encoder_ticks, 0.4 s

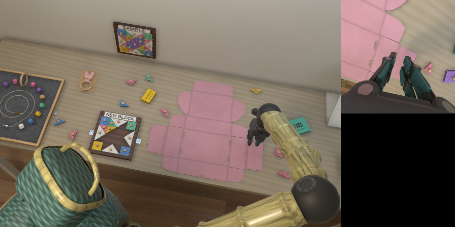R joints 132 38 23 101 -58 -51 5, 748 -348 893, 0 1 -100, 46 -89 -1, 22. Torso joints 605. Base. Camera 22 -312 2251, 42 22 -88, 51 -86 3
3550,2482,2306,3203,1389,1463,2102,22,605,0,0,2048

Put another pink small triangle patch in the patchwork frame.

3502,2523,2302,3065,1414,1421,2023,22,607,0,0,2048
